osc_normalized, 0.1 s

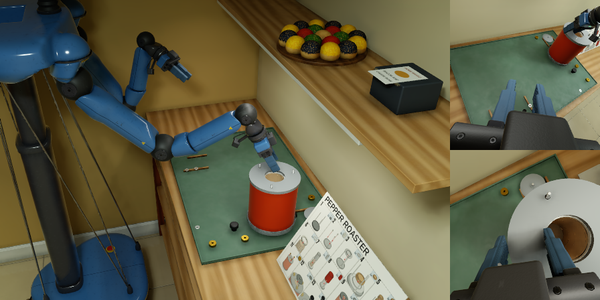R 713 -427 225, 46 -14 -88, -28 -96 1, 55. L 502 53 374, 61 -58 -54, -62 -78 13, 28. Base. Camera 157 -1654 1156, 24 80 -55, 96 -28 1

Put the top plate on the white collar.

[0.000, 0.000, 0.000, 0.000, 0.000, 0.000, -0.42, 0.000, 0.000, 0.000, 0.000, 0.000, 0.000, 0.40, 0.000, 0.000, 0.000]
